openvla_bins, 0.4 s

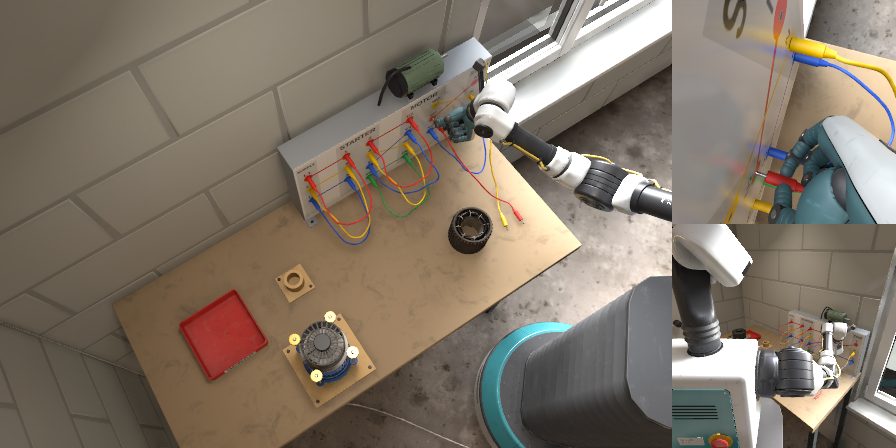R 265 -254 1463, -82 22 52, 55 6 83, 0, tips 17 35 106, 19 56 108, 7 45 63, -10 43 56, -22 42 51. Base. Camera 1418, -5 -39 -92

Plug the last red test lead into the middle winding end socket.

128 128 127 128 128 128 0 128 132 126 129 124 126 128 128 128 128 128 128 128 128 128 128 128 128
